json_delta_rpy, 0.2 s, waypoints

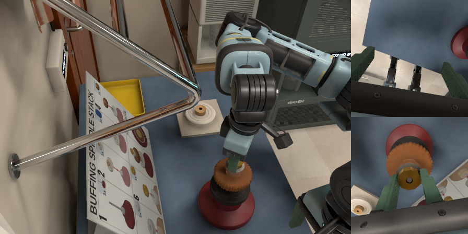R 429 -206 196, 0 0 -100, 71 70 0, 35. L 429 58 276, 0 0 -100, 0 -100 0, 110. Base. Camera 730 188 828, -25 -65 -72, -94 34 2

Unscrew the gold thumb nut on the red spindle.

{"right": {"position": {"x": -0.1, "y": 0.1, "z": -0.1}, "rotation": {"roll": -0.2, "pitch": 0.7, "yaw": 28.0}, "grip": 0.00}, "left": {"position": {"x": -0.3, "y": 0.0, "z": 0.1}}}
